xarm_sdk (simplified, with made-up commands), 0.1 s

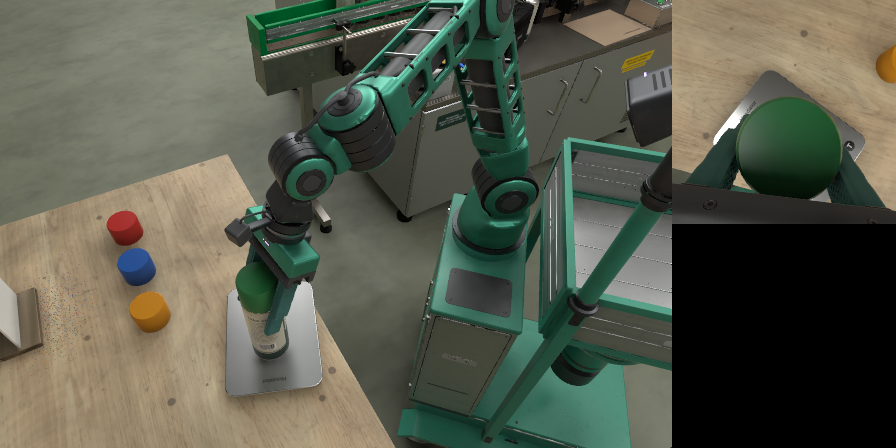R 628 455 148, 21 28 -94, 80 -60 0, 65. Camera 397 792 800, 20 -63 -75, -96 -30 0
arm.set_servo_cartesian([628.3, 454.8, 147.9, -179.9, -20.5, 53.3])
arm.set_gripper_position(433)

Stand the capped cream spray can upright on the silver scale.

arm.set_servo_cartesian([627.6, 454.2, 143.8, -179.9, -20.4, 53.3])
arm.set_gripper_position(380)
